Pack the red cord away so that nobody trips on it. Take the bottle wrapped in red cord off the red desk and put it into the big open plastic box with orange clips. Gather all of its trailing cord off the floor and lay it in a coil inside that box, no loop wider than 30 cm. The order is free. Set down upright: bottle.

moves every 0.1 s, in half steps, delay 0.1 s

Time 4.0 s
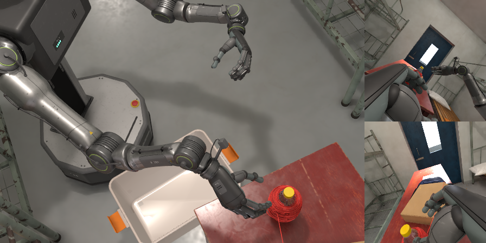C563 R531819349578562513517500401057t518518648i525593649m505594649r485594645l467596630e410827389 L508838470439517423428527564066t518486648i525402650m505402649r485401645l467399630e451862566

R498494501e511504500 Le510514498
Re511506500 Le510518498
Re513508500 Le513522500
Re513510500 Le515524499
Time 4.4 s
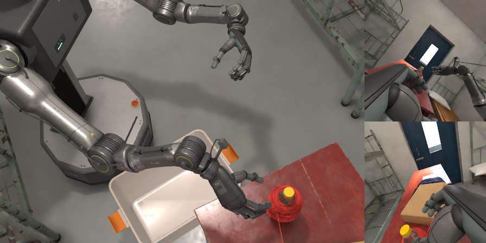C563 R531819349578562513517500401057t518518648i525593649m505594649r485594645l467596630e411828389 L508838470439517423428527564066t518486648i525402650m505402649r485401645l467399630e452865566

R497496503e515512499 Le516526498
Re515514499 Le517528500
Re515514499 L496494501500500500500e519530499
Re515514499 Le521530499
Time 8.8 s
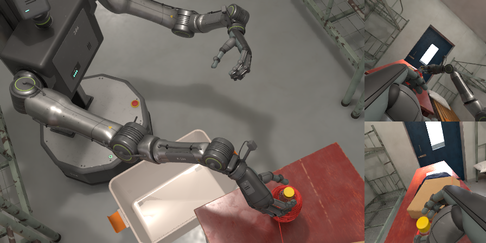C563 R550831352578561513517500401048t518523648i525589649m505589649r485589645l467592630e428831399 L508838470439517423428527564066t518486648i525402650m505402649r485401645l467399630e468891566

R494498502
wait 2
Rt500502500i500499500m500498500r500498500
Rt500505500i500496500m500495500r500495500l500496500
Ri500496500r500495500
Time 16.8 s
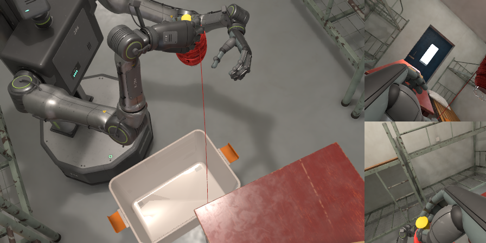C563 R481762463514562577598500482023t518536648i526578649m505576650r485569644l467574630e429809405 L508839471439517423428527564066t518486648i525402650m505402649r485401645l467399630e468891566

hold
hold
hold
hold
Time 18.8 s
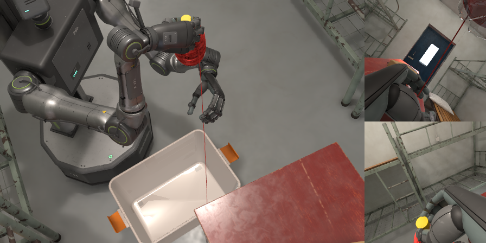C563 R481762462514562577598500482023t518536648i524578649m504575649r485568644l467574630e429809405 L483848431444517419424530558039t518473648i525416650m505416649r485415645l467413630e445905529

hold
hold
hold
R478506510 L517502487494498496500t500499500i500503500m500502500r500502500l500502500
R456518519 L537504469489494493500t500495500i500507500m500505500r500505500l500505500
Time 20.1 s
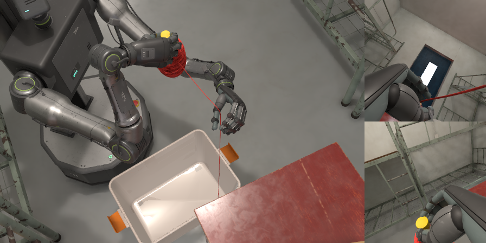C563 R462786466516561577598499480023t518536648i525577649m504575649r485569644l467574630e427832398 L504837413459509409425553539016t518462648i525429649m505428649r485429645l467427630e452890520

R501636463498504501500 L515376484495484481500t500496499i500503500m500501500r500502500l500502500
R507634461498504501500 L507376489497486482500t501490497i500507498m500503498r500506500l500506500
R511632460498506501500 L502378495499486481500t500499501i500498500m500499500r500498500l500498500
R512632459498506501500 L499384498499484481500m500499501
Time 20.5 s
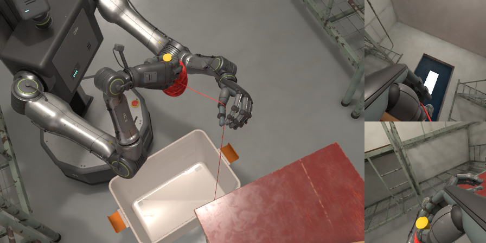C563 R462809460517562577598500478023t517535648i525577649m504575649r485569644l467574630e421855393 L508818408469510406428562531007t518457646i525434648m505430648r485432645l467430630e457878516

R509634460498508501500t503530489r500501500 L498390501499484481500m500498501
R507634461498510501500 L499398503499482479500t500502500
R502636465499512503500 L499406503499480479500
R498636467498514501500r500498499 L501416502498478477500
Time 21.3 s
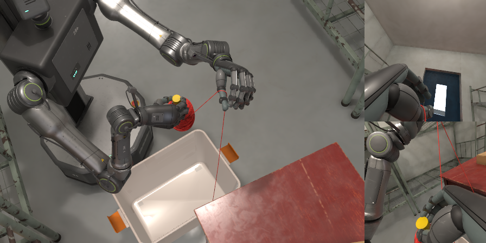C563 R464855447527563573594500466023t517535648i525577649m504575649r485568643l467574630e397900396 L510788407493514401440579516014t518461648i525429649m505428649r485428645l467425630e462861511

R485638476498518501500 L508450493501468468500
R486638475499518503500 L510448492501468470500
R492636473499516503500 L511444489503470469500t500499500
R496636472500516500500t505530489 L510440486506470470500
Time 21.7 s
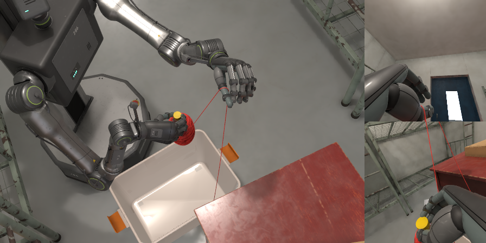C563 R462878442533563570590500457023t517535648i525577649m504575649r485568643l467574630e380919406 L513779405512514402454588507014t518460648i525429649m505428649r485428645l467425630e461856508

R500638470500516500500 L511434483508470469500
R501638468498514501500 L510430481510470470500
R503636467498514501500 L510424481511472472500
R504636466498512501500 L509420479512472474500
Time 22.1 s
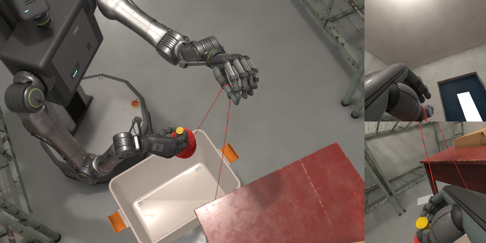C563 R462901437539563567587500450023t518535648i525577649m504575649r485568643l467574630e362932417 L516769402531515406469595504013t518460648i525429649m505428649r485428645l467425630e461847504

R505636468500512500500 L507416480512474476500
R504636466500512500500 L506412481513474478500
R505634468500510500500t504533487m501489496r501499500l500498500 L504410482513474478500
R503630469500510500500 L501408485512476481500
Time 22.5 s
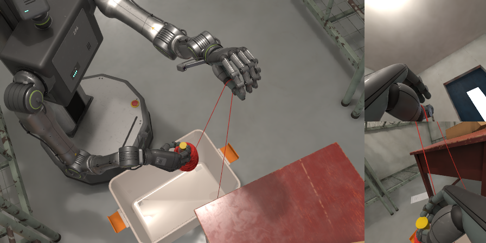C563 R463924431542564564583500445023t518535648i525577649m504575649r485568643l467574630e348938425 L518756399546516413482598508013t518460648i525429649m505428649r485428645l467425630e460833501

R500622472500508500500 L499412485511478483500
R497610475498508501500 L496416489510480486500
R497596480 L495426491508484488500
R496578484499506498500 L492436496507486491500t500500499
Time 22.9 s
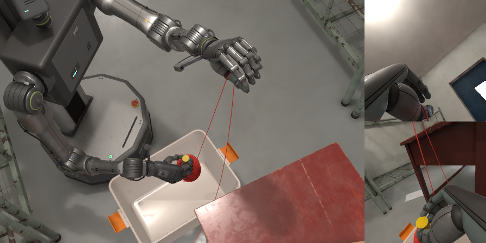C563 R464945426545564562581501441023t518536647i525577649m505576650r486567643l467572630e340940429 L519742396559516421490599513013t518459648i525429649m505428649r485428645l467425630e456816498

R498550490 L494458500
R499524496 L494476502
Lt500501500
Lt500501501
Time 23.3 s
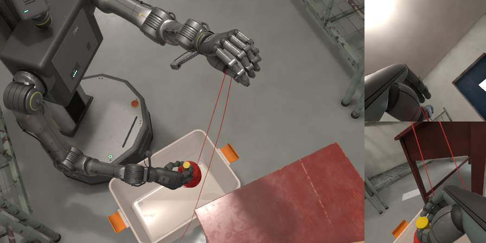C563 R463956424547564561580500440023t518536647i525577649m505576650r486567643l467572630e337940431 L519734395564516425494599515013t518460647i525429649m505428649r485428645l467425630e453806497

hold
hold
R498496501 Lt500499500
hold
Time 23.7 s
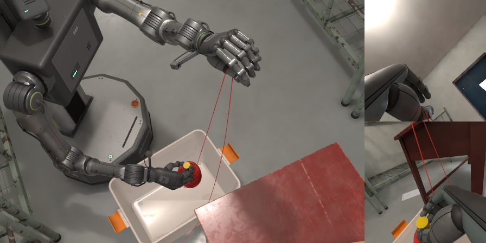C563 R463956424547564561580500439023t518536647i525577649m505576650r486567643l467572630e337940431 L519734395564516425494599515014t518461648i525429649m505428649r485428645l467425630e453806497

R502496499 L496496506
hold
Lt500499500
hold
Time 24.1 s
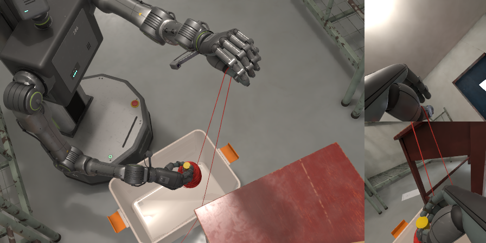C563 R464956424547564561579500439023t518536647i525577649m505576650r486567643l467572630e337940431 L519734395564516425494599515014t518460648i525429649m505428649r485428645l467425630e453806497

L498498505
hold
hold
hold
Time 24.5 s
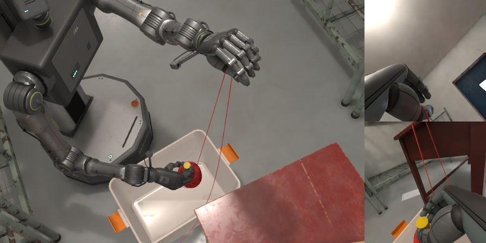C563 R464956424547564561579500439023t518536647i525577649m505576650r486567643l467572630e338940431 L519734395564516425494599515013t518460648i525429649m505428649r485428645l467425630e453806497

hold
hold
R499526503
R499560503501502502500
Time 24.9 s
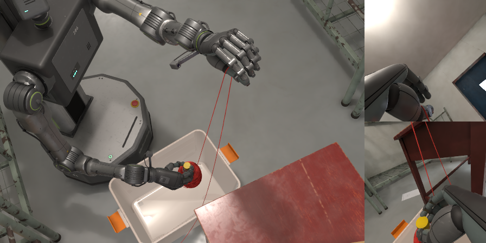C563 R464956424547564561579500439023t518536647i525577649m505576650r486567643l467572630e338940431 L519734395564516425494599515013t518460648i525429649m505428649r485428645l467425630e453806497

R497596503
R498618501501504504500
R496632501
R496638501
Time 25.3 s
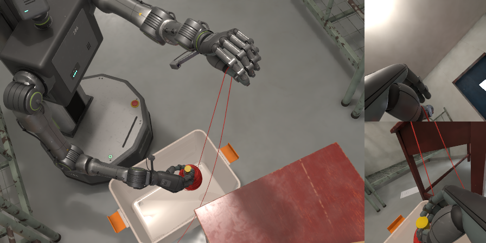C563 R464969424546564561579501439023t518536647i525577649m505576650r486567643l467572630e337941434 L519734395564516425493599515013t518460648i525429649m505428649r485428645l467425630e453806497

R496640501499502503500 Lt500501500
R498638501 L498500505
R498630501 L498514505
R498620501 L498532505
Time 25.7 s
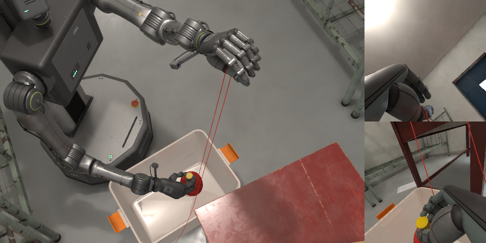C563 R463993424546564561579502438023t518536647i525577649m505576650r486567643l467572630e340941435 L519734395564516425494599515014t518460648i525429649m505428649r485428645l467425630e453806497

R500604500 L498552505
R497590499 L497560503t500499499
R499570498 L497562503
R497554499 L498554505
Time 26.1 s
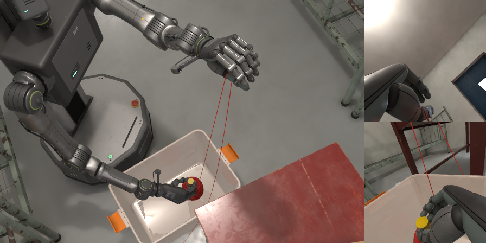C563 R463999424546564561579502438023t518536647i525577649m505576650r486567643l467572630e347939433 L519742395564516425493599515014t518460648i525429649m505428649r485428645l467425630e455815496

R499532498 L498536505
R499516498500502500500 Lt500500501
L497504503
hold
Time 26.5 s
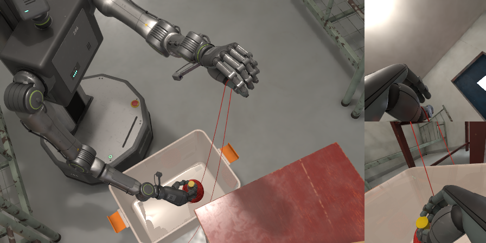C563 R463999424546565561578502438023t517536647i525577649m505576650r486567643l467572630e352938431 L519749395564516425494599515013t518460648i525429649m505428649r485428645l467425630e455823496

hold
R498494501498500501500 L500498504
hold
hold
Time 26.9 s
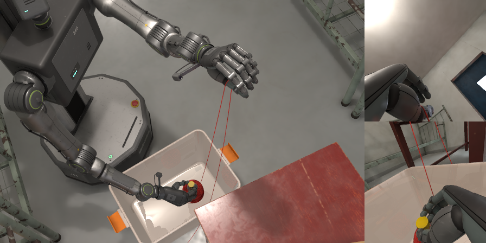C563 R463999424546565560578502437023t517536647i525578649m505576650r486567643l467572630e352938431 L519749395564516425494599515013t518460648i525429649m505428649r485428645l467425630e455823496

hold
hold
R500498500
R500500500
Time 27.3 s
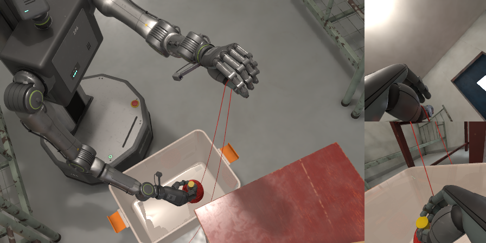C563 R463999424546565560578502437023t517536647i525578649m505576650r486567643l467572630e352938432 L519749395564516425494599515013t518460648i525429649m505428649r485428645l467425630e455823496

R501504502
R500506500
R500508500
R500508500
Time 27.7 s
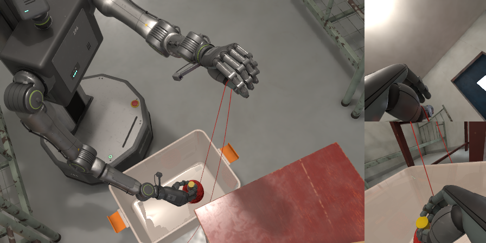C563 R463999424546565560578502437023t517536647i525578649m505576650r486567643l467572630e353938431 L519749395564516425494599515013t518460648i525429649m505428649r485428645l467425630e455823496

R500508500
R498496501
R496494501
Lt500500499
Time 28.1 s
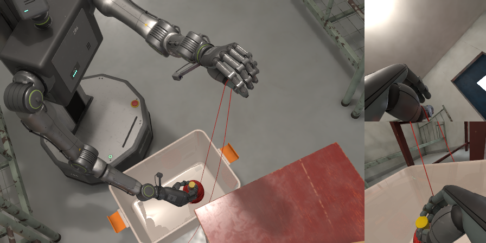C563 R464999424547565560578502438023t518536647i526578649m505576650r486567643l467572630e355937431 L519749395564516425494599515013t518460648i525429649m505428649r485428645l467425630e455823496

hold
hold
Lt500500501
hold
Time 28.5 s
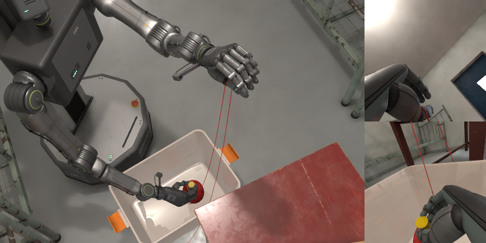C563 R463999424546565560578502437023t518536647i525578649m505576650r486567643l467572630e354938431 L519749395564516425493599515013t518460647i525429649m505428649r485428645l467425630e455823496

hold
hold
hold
hold
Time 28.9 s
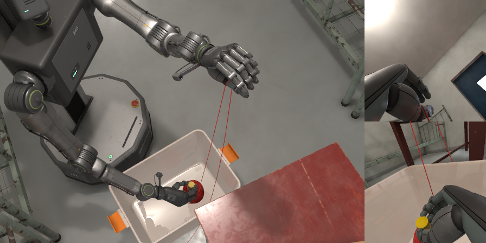C563 R463999424546565560578502437023t518536647i525578649m505576650r486567643l467572630e354938431 L519749395564516425493599515013t518460648i525429649m505428649r485428645l467425630e455823496

hold
hold
hold
hold
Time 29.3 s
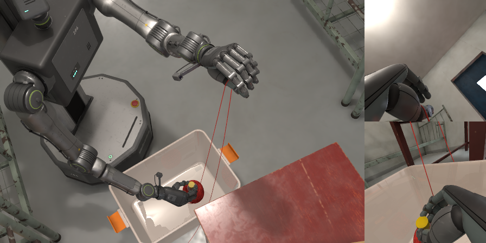C563 R463999424546565560578502437023t518536647i525578649m505576650r486567643l467572630e354938431 L519749395564516425494599515013t518460648i525429649m505428649r485428645l467425630e455823496

hold
hold
hold
hold
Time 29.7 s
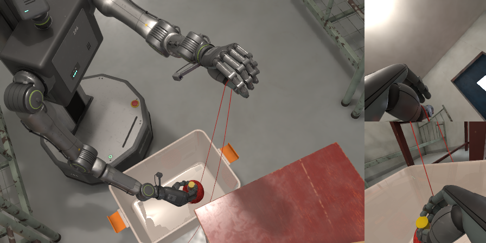C563 R463999424546565560578502437023t518536647i525578649m505576650r486567643l467572630e354938431 L519749395564516425494599515013t518460648i525429649m505428649r485428645l467425630e455823496

hold
hold
hold
hold
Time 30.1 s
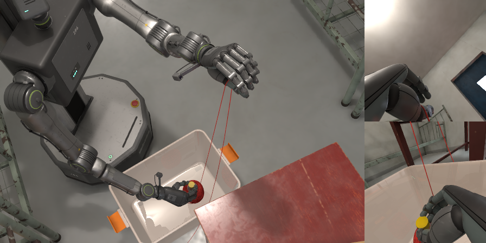C563 R463999424546565560578502437023t518536647i525578649m505576650r486567643l467572630e354938431 L519749395564516425493599515013t518460648i525429649m505428649r485428645l467425630e455823496

hold
hold
R498498501t503531489i499482495 L498514507
Rt502515495i499494498m500500498r499511502l499510502 L500532511
Rt500486501i499516501m500517500r499526503l499524502 L502548512
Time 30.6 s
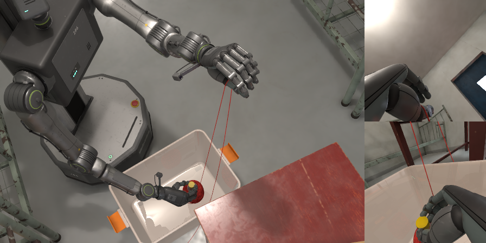C563 R463999424546565560578502437023t518536647i526578649m505576650r486567643l467572630e354938431 L519749395564516425494599515013t518460648i525429649m505428649r485428645l467425630e455824496

Rt500469501i500527500m500524500r500532502l500532499 L502548510
Rt500466501i500526500m500527500l501522497 L501534508
Rt500479499i500515499r500514499l502512497 L498516505
Rt500493499i500505499r500509499l501506498 L498504505
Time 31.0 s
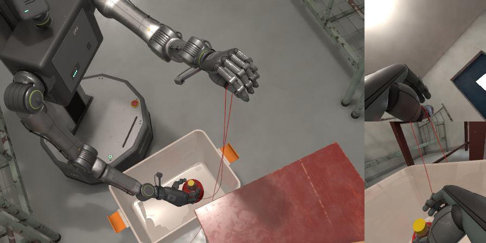C563 R463999424546565560578502437074t518510649i525603650m505601650r486599646l466605631e354938431 L519757396564516425493599515013t518460648i525429649m505428649r485428645l467425630e456832497

R497496499t500499500
R489484489r500503499
R481468477
R471444464
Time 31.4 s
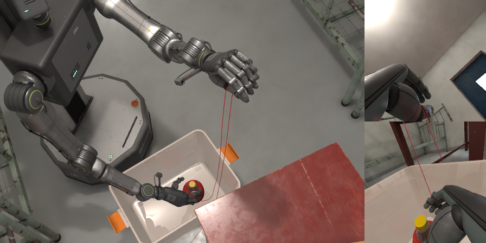C563 R463999423546565560578502437087t518503648i525608649m505608649r485608645l467610629e353938431 L519758396564516425494599515013t518460648i525429649m505428649r485428645l467425630e456833497

R465422458
R464402456
R468390461
R476386471
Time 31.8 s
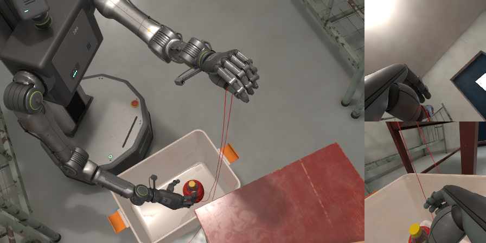C563 R458999417546565560578502437087t518503648i525608649m505608649r485609644l467610628e342940429 L519758396564516425494599515013t518460648i525429649m505428649r485428645l467425630e456833497

R482390481
R489400489
R493416494
R495442498
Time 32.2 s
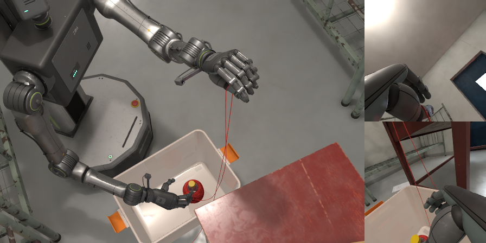C563 R455992412546566560578502437087t518503648i525608649m505608649r485609644l467610628e332940427 L519758396564516425494599515013t518460648i525429649m505428649r485428645l467425630e456833497

hold
hold
hold
hold
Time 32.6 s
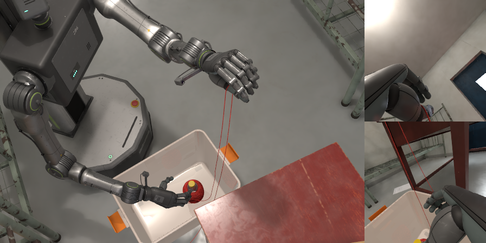C563 R454985412546565560578502437087t518503648i525608649m505608649r485609644l467610628e330940426 L519758396564516425494599515013t518460648i525429649m505428649r485428645l467425630e456833497

hold
hold
hold
R503498501
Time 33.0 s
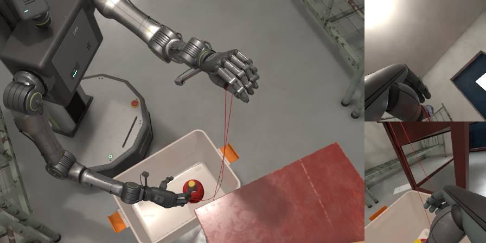C563 R454985412546565560578502437087t518503648i525608649m505608649r485609644l467610628e330940426 L519758396564516425493599515013t518460648i525429649m505428649r485428645l467425630e456833497

hold
hold
hold
hold
